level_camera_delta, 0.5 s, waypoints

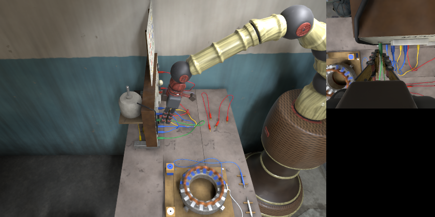R -13 771 659, -23 97 0, 1 0 100, 8. Base. Camera 984, -2 73 69, 100 3 0

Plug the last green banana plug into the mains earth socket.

R488497499500500503499 B500500500
